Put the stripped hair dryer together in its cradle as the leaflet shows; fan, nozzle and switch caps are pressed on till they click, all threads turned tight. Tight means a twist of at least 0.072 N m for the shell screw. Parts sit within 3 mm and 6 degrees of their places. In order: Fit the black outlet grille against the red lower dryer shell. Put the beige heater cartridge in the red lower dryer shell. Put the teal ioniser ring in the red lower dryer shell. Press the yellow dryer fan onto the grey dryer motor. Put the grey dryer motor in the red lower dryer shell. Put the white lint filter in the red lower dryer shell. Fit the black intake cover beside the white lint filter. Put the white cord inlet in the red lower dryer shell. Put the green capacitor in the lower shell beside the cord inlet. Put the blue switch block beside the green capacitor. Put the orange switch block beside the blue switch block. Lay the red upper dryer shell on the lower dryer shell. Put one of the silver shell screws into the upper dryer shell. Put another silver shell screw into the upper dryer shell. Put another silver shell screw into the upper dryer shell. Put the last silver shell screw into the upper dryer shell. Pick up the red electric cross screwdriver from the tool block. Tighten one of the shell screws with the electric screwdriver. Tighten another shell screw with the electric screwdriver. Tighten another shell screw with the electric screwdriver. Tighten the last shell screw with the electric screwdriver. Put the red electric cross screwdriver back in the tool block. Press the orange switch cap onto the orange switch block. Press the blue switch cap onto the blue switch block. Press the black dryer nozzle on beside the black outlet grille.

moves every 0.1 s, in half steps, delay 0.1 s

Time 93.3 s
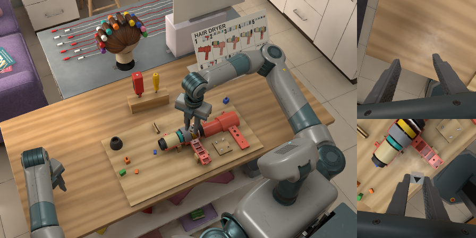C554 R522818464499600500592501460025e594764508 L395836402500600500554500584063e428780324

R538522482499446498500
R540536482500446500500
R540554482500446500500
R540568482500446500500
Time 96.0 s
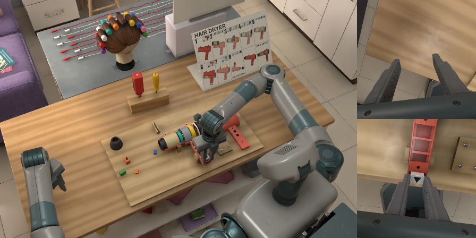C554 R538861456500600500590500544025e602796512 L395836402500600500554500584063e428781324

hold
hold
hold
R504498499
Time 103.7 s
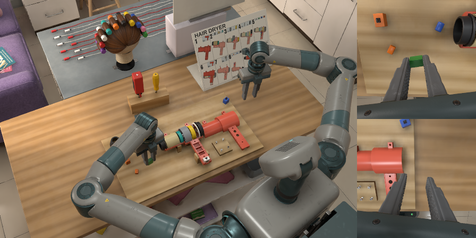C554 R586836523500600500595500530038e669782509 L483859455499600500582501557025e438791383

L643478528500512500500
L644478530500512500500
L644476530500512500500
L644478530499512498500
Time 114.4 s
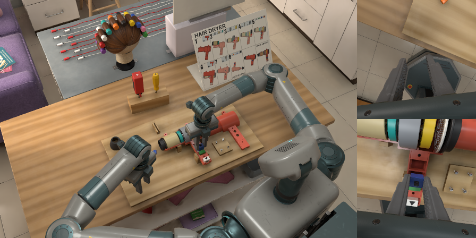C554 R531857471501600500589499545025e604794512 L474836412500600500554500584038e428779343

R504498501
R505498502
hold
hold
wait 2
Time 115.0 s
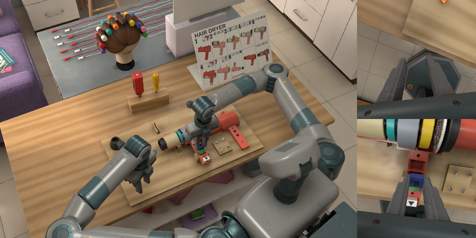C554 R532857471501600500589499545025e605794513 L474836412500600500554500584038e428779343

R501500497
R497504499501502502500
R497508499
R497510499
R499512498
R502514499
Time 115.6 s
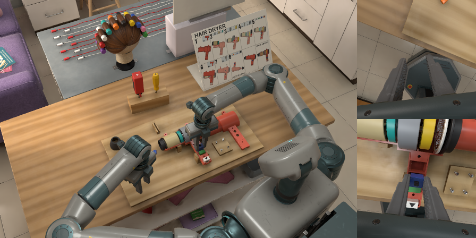C554 R531859471500600500590500544025e605795512 L474836412500600500554500584038e428779343

R502514499
R502514499
R502512499
hold
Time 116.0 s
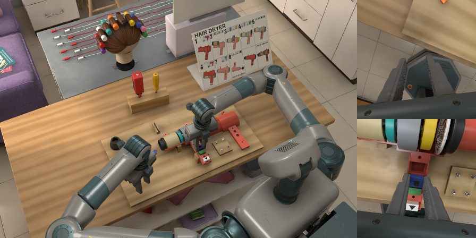C554 R531861471500600500590500544025e605797512 L474836412500600500554500584038e428779343

hold
hold
hold
R502498499498500501513 L498502511500492500500
L490506525500484500500
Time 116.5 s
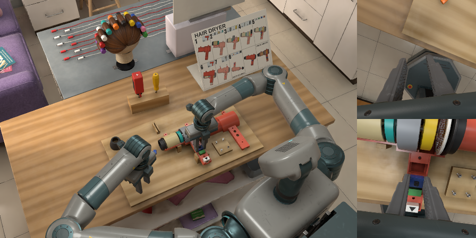C554 R531862471500600500590500544027e605797512 L474836412500600500554500584038e428779343

L481512543500472500500
R502494499 L474518558500462500503
R504474501 L469520568500456500500
R509454507 L467522575500452500500
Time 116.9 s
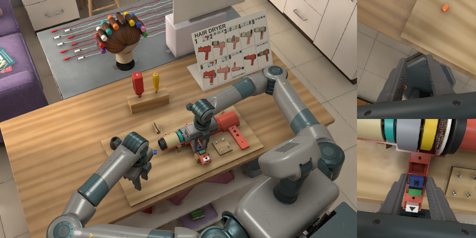C554 R531862471500600499590500544038e605797512 L471838419500600500541500591041e428781348

R525442536500502500500 L465522576501450502500
R545440567500504500500 L466522578501450502500
R563448594500506500500 L464524578503450501500e513508555
R575456611500506500500 L464524578503450501500
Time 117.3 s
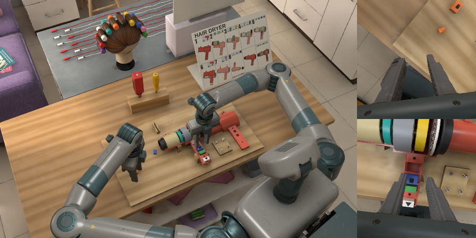C554 R534854477500600499590500543038e613791514 L466842430500600499516501599041e429783356

R581462620500508500500e615474512 L464522578503450501500
R581464622502508499500e611476507 L463522577501450502500
R582464624502508499500e607476502 L464522578501450502500
R582466624502508499500e599476499 L464524578501448502503
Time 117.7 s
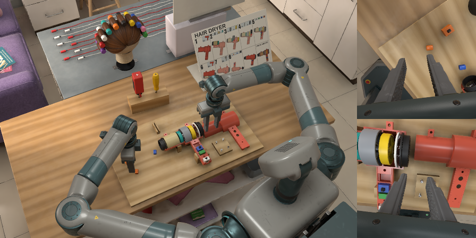C554 R546848495500600499592501540038e630788516 L460845442500600499490501600041e431783364

R582466624500508500500e592480495 L464524578503448501500
R582466624500508500500 L465526576503450501500
R582464624502508499500 L466530571503452501500
R581464622502508499500 L468538564501458502500
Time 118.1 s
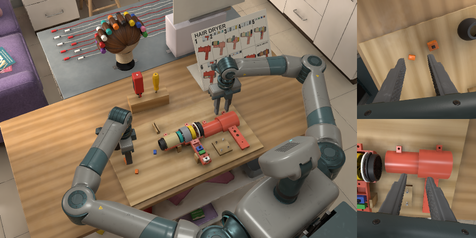C554 R558843514499600499593501536038e644785515 L454849455500600499464501593044e434785373

R577466617502508499500 L477544544501470502500
R573468610502508499500 L486546526
R560474591 L495534510503492501500
R547478568502506499500
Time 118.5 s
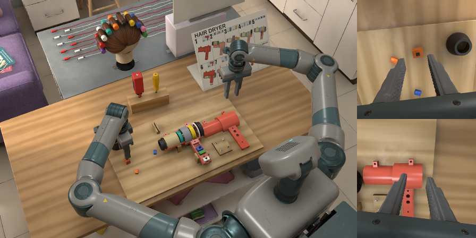C554 R569838532499600499595501532038e653783514 L451856462500600499450501586044e436789378

R529486541
R516490520502502499500
hold
hold
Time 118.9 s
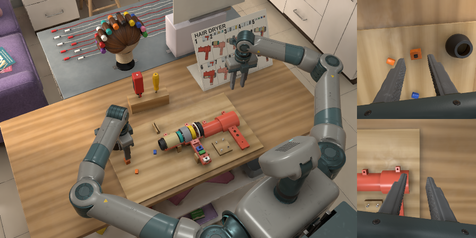C554 R574836539500600499595501530038e655782513 L451858462500600500449500586044e436790378

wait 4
R499498496
hold
hold
R499498496 L501516497
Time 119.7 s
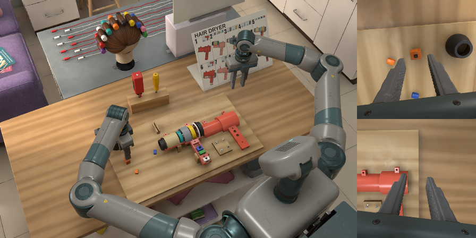C554 R574836539500600500595500530038e655782513 L451858462500600500449500586044e436790378

L501536497500498500500
L503558497
L503566497
L503562497
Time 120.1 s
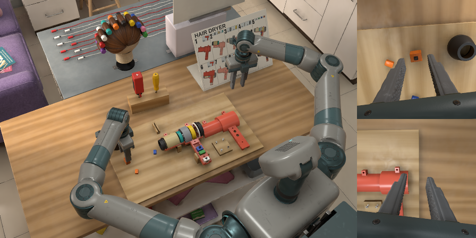C554 R574836539500600500595500530038e654782513 L451865462500600500448500586044e436793378

L501550496
L501532496
hold
hold
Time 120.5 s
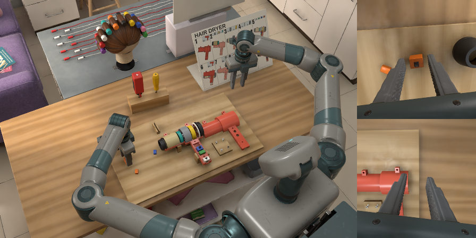C554 R574836539500600500595500530038e654782513 L451871462500600500448500586044e437797378

hold
L501498497500500500474
hold
hold
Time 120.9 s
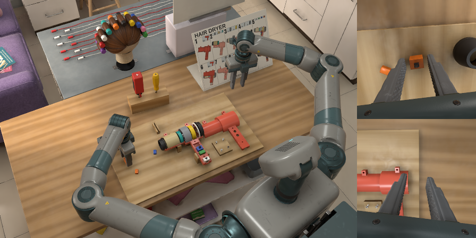C554 R574836539500600500595500530038e654782513 L451871462500600500448500586025e437797378

hold
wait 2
L502474499
L506450500500504500500
L522418503500514500500
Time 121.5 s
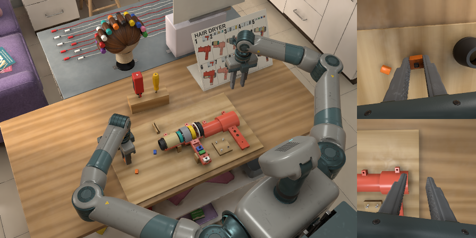C554 R574836539500600500595500530038e654782513 L452869462500600500448500586025e436795378

L542398506500528500500
L563386510500540500500
L577382513500548500500
L583386513500550500500
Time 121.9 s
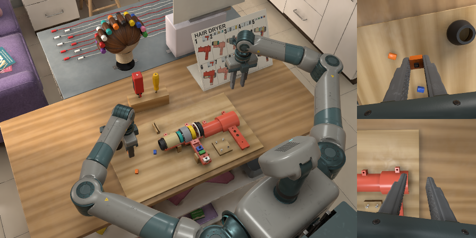C554 R574836539500600500595500530038e654782513 L459853464500600500464499593025e437788381

L586394514497552499500
L586406514499552498500
L586420514499554498500
L585440512500554500500
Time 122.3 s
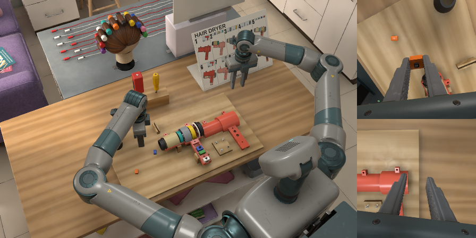C554 R574836539500600500595500530038e654782513 L472839466500600500490500600025e440780387

L588456514500554500500
L585474512500552500500
L586486514500552500500
L586494514500552500500
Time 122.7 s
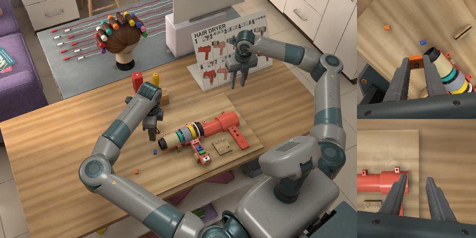C554 R574836539500600500595500530038e654782513 L485833469500600500518500598025e445777394

L585498512500554500500
L585502512499554498500
L585508512499554498500
L585518512499552498500
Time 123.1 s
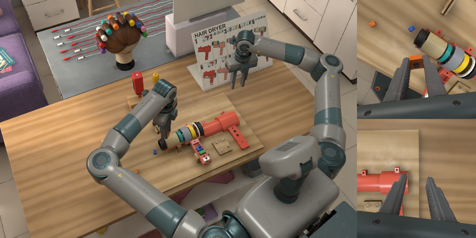C554 R574836539500600500595500530038e654782513 L498834471500600500545501589025e450777402

L586526514502552499500
L586538514502552499500
L585548512502554499500e542526547
Re496500501 L585558512500554500500
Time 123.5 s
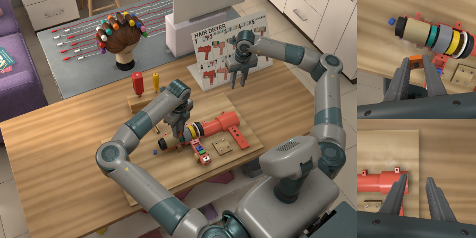C554 R574836539500600500595500530038e654782513 L511839474500600500568500574025e456780409

L585564512500554500500
L581568514500550500500
L574572512502546499500
L555568506502534499500
